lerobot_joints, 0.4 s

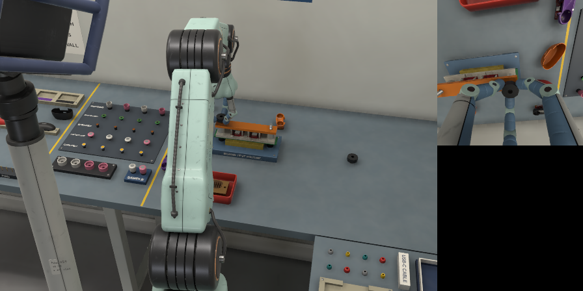R joints 13 31 78 3 61 -48, 543 -131 104, 0 0 -100, 83 55 0, 23, tips 0 -19 146, 17 10 146, -17 9 146. Torso joints 192. Base. Camera -628 -8 1002, 76 -7 -65, -12 -99 -2
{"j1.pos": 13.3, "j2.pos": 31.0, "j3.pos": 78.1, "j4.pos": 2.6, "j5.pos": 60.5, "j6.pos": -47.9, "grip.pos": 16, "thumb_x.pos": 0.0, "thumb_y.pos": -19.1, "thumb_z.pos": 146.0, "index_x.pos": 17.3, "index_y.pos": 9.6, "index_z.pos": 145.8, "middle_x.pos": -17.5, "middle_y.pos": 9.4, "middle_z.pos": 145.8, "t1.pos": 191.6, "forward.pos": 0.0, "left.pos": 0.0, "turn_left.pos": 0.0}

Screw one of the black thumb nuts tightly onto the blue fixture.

{"j1.pos": 13.3, "j2.pos": 31.4, "j3.pos": 77.6, "j4.pos": 2.6, "j5.pos": 60.9, "j6.pos": 7.2, "grip.pos": 6, "thumb_x.pos": 0.0, "thumb_y.pos": -6.2, "thumb_z.pos": 140.0, "index_x.pos": 0.2, "index_y.pos": 2.7, "index_z.pos": 137.8, "middle_x.pos": -1.5, "middle_y.pos": 0.4, "middle_z.pos": 137.3, "t1.pos": 191.5, "forward.pos": 0.1, "left.pos": 0.0, "turn_left.pos": 0.0}
